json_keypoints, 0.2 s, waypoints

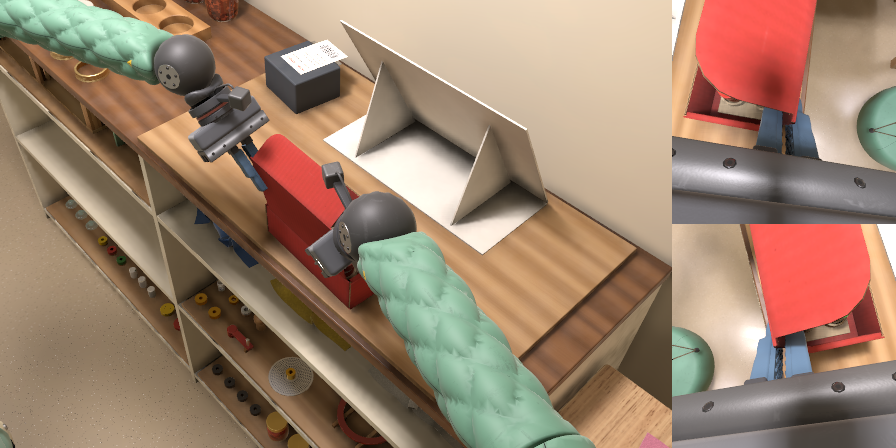R 660 78 158, 8 63 -77, 97 14 22, 5. L 632 246 157, 28 -58 -76, -96 -17 -23, 5. Base. Camera 305 -531 939, 35 59 -72, 87 -50 1
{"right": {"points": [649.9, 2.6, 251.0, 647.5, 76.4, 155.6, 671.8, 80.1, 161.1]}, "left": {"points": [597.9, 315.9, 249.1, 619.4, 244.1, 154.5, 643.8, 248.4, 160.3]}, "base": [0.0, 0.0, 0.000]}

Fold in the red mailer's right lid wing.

{"right": {"points": [650.1, 2.1, 250.5, 636.8, 74.5, 152.9, 681.3, 81.5, 163.0]}, "left": {"points": [600.2, 315.6, 249.1, 609.5, 242.2, 151.8, 654.3, 249.2, 161.9]}, "base": [0.0, -0.1, 0.000]}
